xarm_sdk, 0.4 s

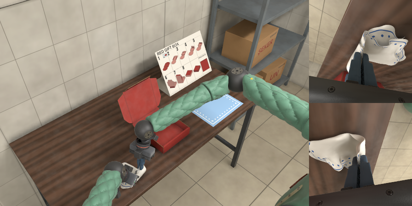R 737 152 84, -11 26 -96, -96 -27 3, 2. L 726 214 66, 11 -49 -87, 96 28 -3, 2. Base. Camera 128 654 1214, 53 -52 -68, -70 -71 0
right.set_servo_cartesian([737.0, 151.9, 83.8, 178.0, 16.1, -74.7])
right.set_gripper_position(16)
left.set_servo_cartesian([725.9, 214.3, 66.5, -178.0, 30.0, 107.0])
left.set_gripper_position(17)
base.move(0.0, 0.0, 0.0)

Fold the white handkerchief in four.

right.set_servo_cartesian([762.7, 158.1, 79.9, 163.9, 15.5, -78.6])
right.set_gripper_position(22)
left.set_servo_cartesian([745.3, 218.5, 63.1, -162.2, 29.0, 114.8])
left.set_gripper_position(9)
base.move(0.1, 0.0, 0.0)
